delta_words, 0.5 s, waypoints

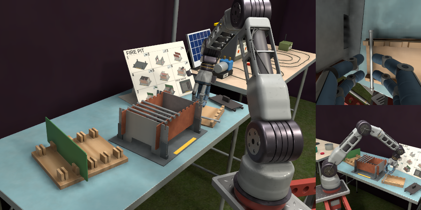R 221 593 1320, -15 94 -31, 41 35 84, 14, tips 18 -15 147, 18 15 147, -18 15 147, -18 -16 147. Base. Camera 681, 3 42 91, 100 -6 0

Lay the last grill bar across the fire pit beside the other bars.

R right 2 down 18 away 2 tipaway 0 open 1i500500500m500499500r500500500 B500500500
